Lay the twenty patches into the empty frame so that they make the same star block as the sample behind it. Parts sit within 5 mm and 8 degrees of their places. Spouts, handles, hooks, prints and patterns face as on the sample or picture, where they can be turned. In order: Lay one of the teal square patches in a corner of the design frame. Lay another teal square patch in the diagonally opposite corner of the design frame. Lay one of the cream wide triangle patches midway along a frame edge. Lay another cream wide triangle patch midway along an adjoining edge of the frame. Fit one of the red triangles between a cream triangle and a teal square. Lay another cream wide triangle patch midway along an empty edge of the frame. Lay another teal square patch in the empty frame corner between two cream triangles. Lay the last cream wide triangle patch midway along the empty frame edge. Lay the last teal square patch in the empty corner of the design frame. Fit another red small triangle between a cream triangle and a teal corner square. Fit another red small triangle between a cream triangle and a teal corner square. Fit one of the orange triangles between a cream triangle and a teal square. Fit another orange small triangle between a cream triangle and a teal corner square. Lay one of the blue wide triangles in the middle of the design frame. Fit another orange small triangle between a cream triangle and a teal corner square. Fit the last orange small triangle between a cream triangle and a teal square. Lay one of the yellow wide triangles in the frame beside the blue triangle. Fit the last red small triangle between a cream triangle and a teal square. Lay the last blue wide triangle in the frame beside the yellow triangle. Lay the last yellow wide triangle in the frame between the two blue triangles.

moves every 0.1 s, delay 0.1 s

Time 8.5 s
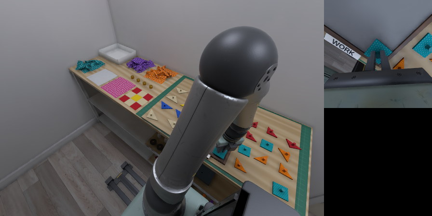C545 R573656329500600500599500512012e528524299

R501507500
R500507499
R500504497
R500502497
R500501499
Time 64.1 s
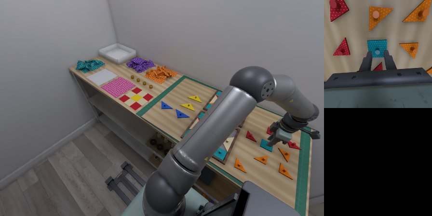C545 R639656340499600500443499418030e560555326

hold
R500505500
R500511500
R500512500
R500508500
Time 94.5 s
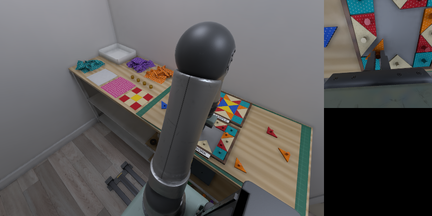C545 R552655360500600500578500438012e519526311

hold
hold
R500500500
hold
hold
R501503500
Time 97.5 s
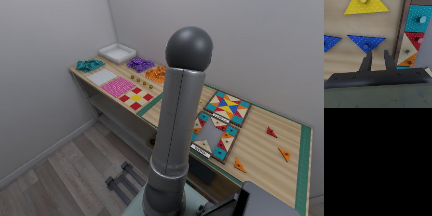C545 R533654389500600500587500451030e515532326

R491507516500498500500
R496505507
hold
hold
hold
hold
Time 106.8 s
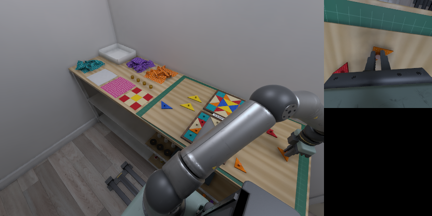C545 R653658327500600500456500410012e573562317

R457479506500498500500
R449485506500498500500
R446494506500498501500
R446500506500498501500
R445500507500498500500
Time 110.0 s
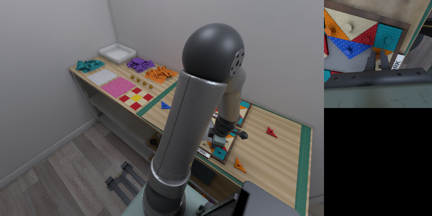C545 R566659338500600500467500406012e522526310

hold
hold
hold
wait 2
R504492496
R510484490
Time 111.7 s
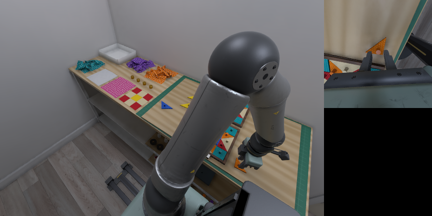C545 R591656314500600500467500406030e533528304

hold
hold
hold
R500506500
R500512500
R500512500
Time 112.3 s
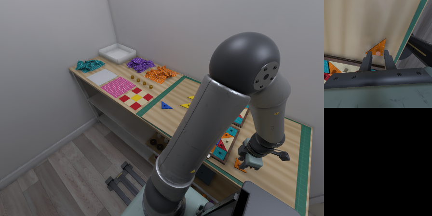C545 R591658314500600500467500406030e536529306

R500508500
R500504500
hold
hold
R500500500500500500470
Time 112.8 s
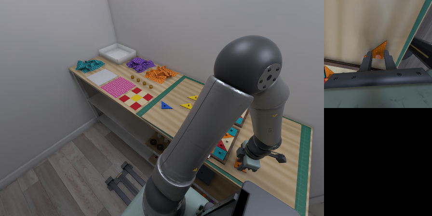C545 R591661314500600500467500406030e537530307

hold
hold
hold
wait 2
R497492507
R495484516500501500500
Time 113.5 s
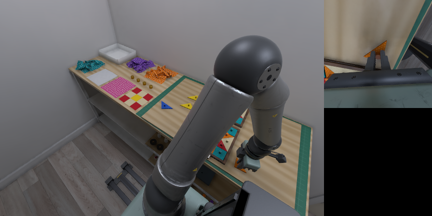C545 R591660314500600500467500406012e537530307

R491479530
R488479542500502500500e481495501
R485486550
R485495552500502500500
R484500554500503500500
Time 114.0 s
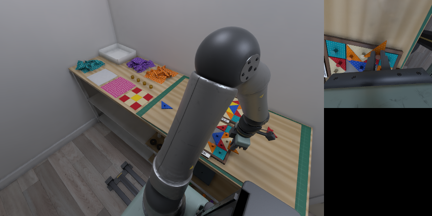C545 R585651335500600500465500406012e528527308

R484500553
R484501553501502500500
R485502553501502500500
R485507550501502500500
R486512546501502500500
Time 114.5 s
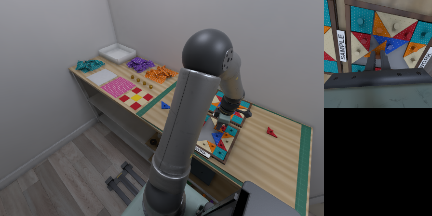C545 R577652364500600500460500408012e524531321

R490512535
R494509521500501500500
R497504509
hold
R500500500
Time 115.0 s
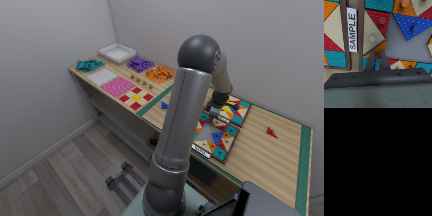C545 R573656377500600500458500409012e523537332

hold
hold
R501504499
R501507500
R501507501
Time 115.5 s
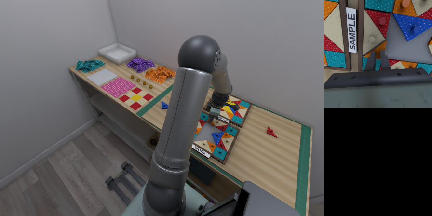C545 R573657377500600500458500409012e523538332

R502504501
hold
R500500501
R500500501
hold
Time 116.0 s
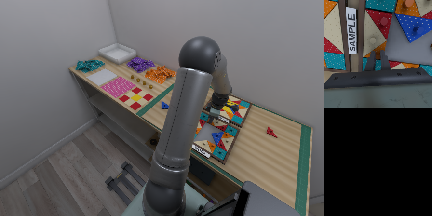C545 R574659378500600500458500409012e524539333

R500500500500500500518
hold
hold
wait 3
R500492500
R500484503
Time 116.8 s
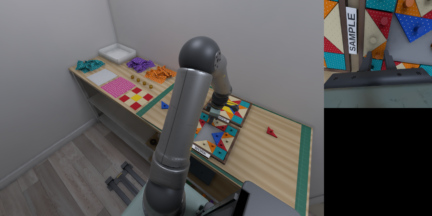C545 R574659378500600500458500409030e524539333

R497485512500501500500
R494492523500502500500
R492497537500503500500
R490499547500504500500e498516522
R488500552500505500500
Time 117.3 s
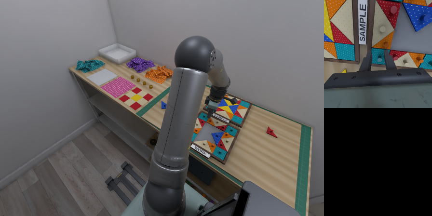C545 R572653388500600500456500410030e521540336

R488500551500505500500
R488501552500505500500
R489501552501505500500
R489501550501504500500
R490503545501504500500
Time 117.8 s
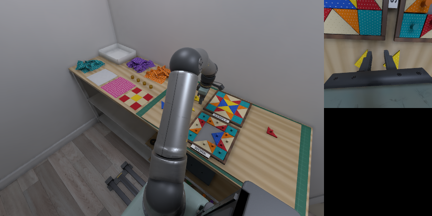C545 R565653416500600500447500415030e520553350

R493506533500503500500
R496507521500502500500
R498504510
hold
R500500500
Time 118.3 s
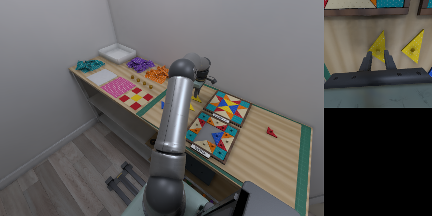C545 R562656432500600499443500418030e520565359

hold
R500501500
R500506500
R501511500
R501511500
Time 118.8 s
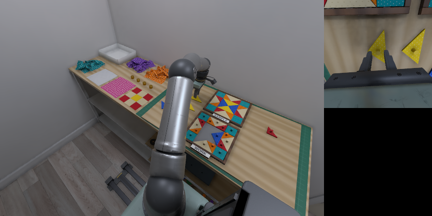C545 R562658432500600500443500418030e520566360

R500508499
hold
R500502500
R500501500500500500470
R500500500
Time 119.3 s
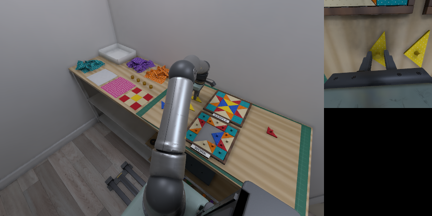C545 R562661432500600500443500418030e520567360

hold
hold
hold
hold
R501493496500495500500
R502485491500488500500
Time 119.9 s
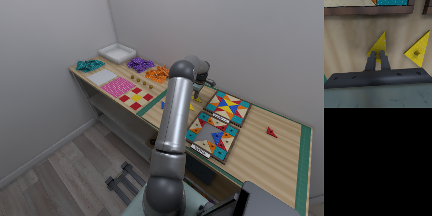C545 R562659431500600500446500416012e520566359

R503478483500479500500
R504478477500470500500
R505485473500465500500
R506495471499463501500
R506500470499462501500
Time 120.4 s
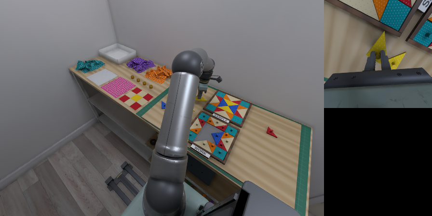C545 R564651421500600500492500400012e522555351

R506500470500462500500
R505499470500462500500
R506500471500462500500e513484477
R506500470500462500500e514485477
R506500470500462500500
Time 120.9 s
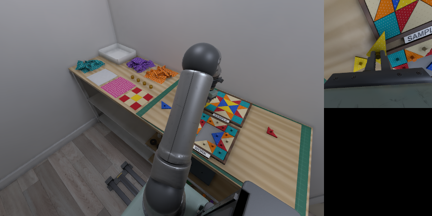C545 R567651404500600500560500420012e528545339

R505500471499462500500
R506500471499462500500
R506499471500462500500
R506500470500462500500
R505500470500462500500
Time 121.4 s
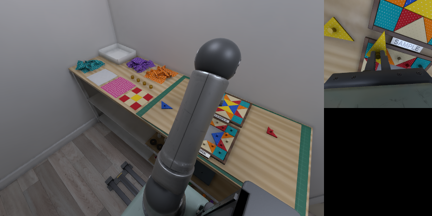C545 R571651386500600500599500488012e534537325

R505500471500462500500
R506500471499462500500
R506500471499462500500
R506500472500463500500
R505502474500467500500e508495480
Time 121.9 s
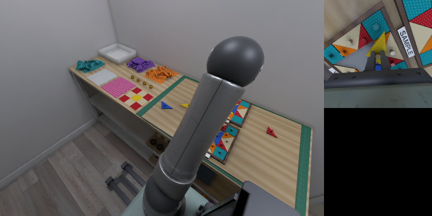C545 R573651372500600500586500551012e537533315

R503507481500476500500
R502511488500485500500
R501512495500492500500
R501509499
R500505500
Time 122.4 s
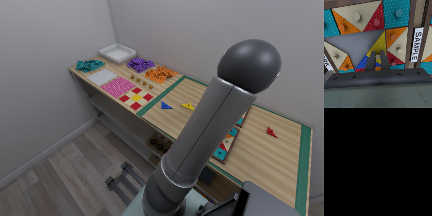C545 R575656364500600500565500576012e541533310

hold
hold
hold
R500504501
R500507501
R501507500
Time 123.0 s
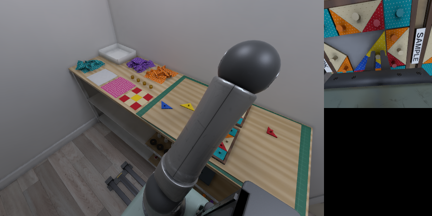C545 R575658364500600500565500576012e541533311

R502504499
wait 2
R501500500
hold
R500500500500500500518
hold
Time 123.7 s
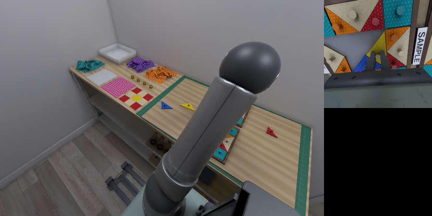C545 R575659364500600500565500576012e542534312

hold
hold
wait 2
R501492500
R503484500
R512485499500503500500
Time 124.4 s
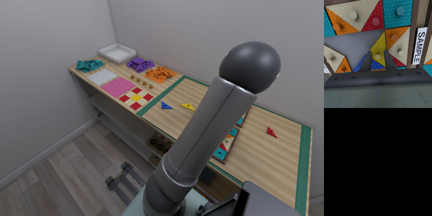C545 R575658364500600500565500576030e542533311

R524492499500506500500
R538497498500509500500
R547499498500512500500
R553500497500514500500
R554500497500514500500
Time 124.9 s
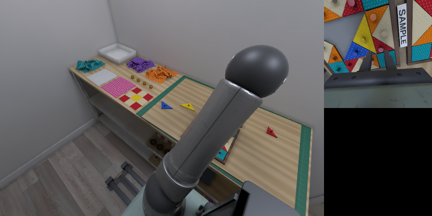C545 R591653363500600500575500567030e547536311

R554500497500513500500
R553500498500513500500
R553500498500514500500
R553500497500514499500
R553500497500513499500
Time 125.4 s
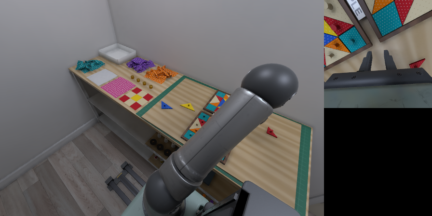C545 R621653362499600500589501545030e561547314

R553500498500513500500
R551502498500513500500
R547503497500512499500
R534505499501508499500
R521507499501505499500
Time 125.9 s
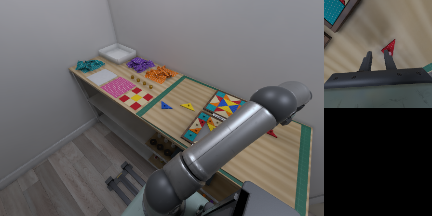C545 R651654360500600500598500520030e577568317

R510505499500503499500
hold
R500500501500500500500
hold
R500500500
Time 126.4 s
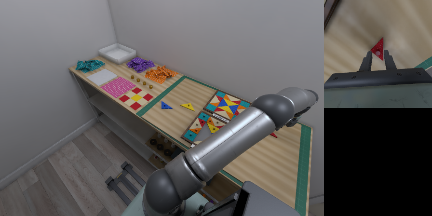C545 R654656360500600500599500517030e578571318

R500501500
R500506500
R500511500
R500511500
R500508500
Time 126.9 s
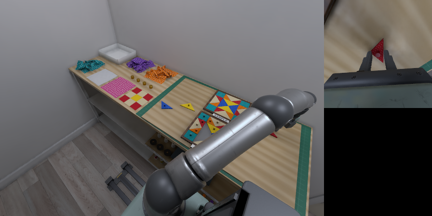C545 R654659360500600500599500517030e579572318

R500505500
hold
hold
R500500500500500500470
hold
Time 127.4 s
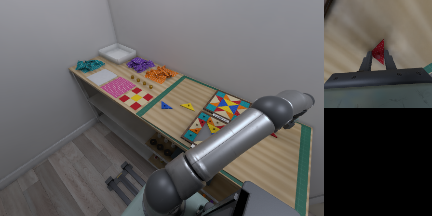C545 R654661360500600500599500517026e579573318

hold
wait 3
R493492499500503500500
R483484498500507500500e489476494
R468478497500513500500
R457479495500519500500
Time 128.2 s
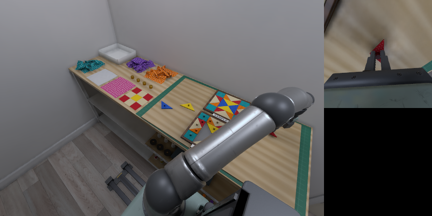C545 R651657359500600500599500512012e577568317

R448485495500523500500
R445494495500524501500
R445499494499524501500
R444500494499524501500
R444500495500524501500
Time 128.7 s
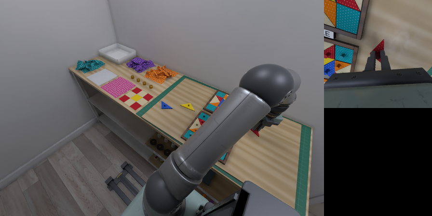C545 R623651357501600500595500470012e558545315

R445500494500524501500
R445500494500524500500
R445500495500524500500
R445500494500524501500
R445500494500524501500
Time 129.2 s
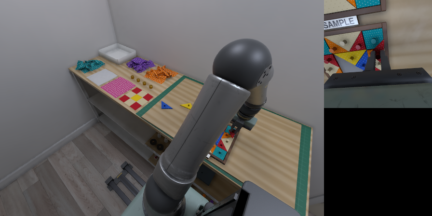C545 R593651354501600501572500431012e538532314

R445500495499524501500
R445502495499524501500
R448507495500523500500
R452512495500521500500
R465512496500516500500
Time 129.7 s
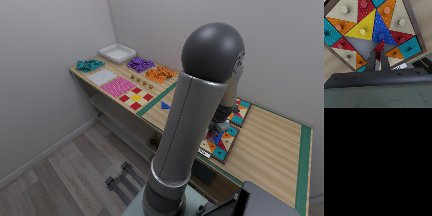C545 R563652351500600500534500406012e521525309

R478509498500510501500
R490504499500505501500
R497501500
hold
hold
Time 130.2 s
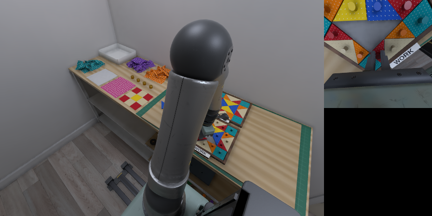C545 R552656350500600500517500402012e517525309

R501504500
R500507500
R499507499
R499504498
hold
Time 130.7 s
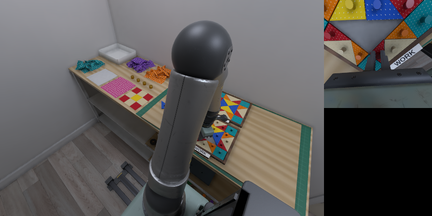C545 R551659350500600500518500402012e518526311

hold
R500500500500500500518
hold
hold
hold
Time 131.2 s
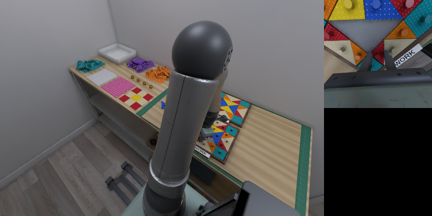C545 R551659350500600500518500402030e518526311

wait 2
R500492500
R499484501
R495485506
R490492513
R482497524
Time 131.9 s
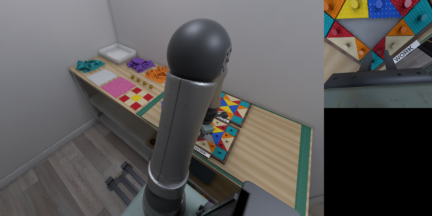C545 R550654352500600500518500402030e515524307

R475499535e496504514
R471500541
R469500543
R467500544
R467500544
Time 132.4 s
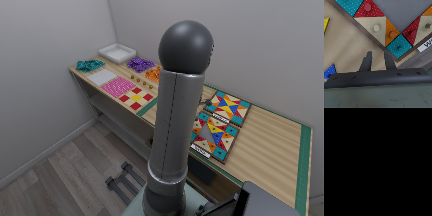C545 R535653372500600500518500402030e512527315

R468500544
R468500544
R468500544
R469500544
R470501542
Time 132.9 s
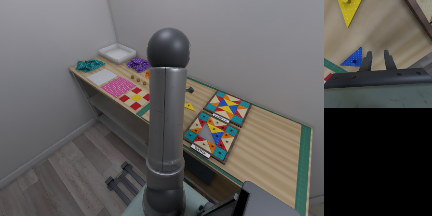C545 R518653396500600500518500402030e505533329

R472503538e491517523
R479506528e495514518
R488507517
R494505508
hold
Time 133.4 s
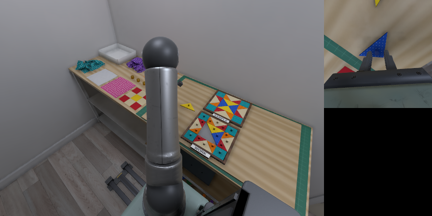C545 R507656412500600500518500402030e500541340

hold
hold
R501506499
R501511499
R500512500
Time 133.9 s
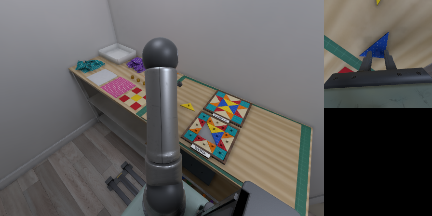C545 R507657412500600500518500402030e500542341

R500508501
R500504500
hold
hold
R500500500500500500470
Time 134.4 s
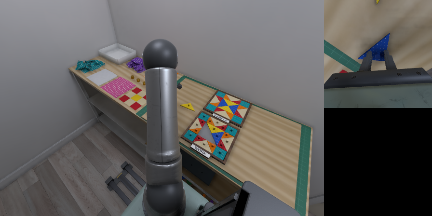C545 R507660412500600500518500402030e500544343

hold
hold
hold
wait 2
R505492496500496500500
R511484490500490500500
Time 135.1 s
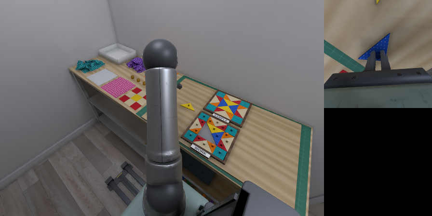C545 R507659411500600500520500402012e501543342

R521479482500482500500
R530479475500475500500
R535486470500471500500
R537495468499469500500
R537499468499468500500
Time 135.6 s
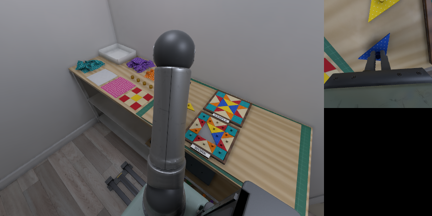C545 R521651399500600500557500418012e508535332

R538500468500468500500
R538500467500467500500
R538500468500467500500
R538500468500468499500
R537500468500468499500e520495480
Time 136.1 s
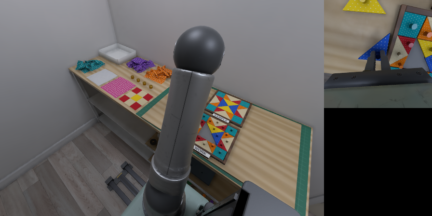C545 R542651381500600500594500467012e519530321

R537500469500468500500
R537500469499469500500
R531500473499473500500
R524502479500478500500
R515507488500487500500
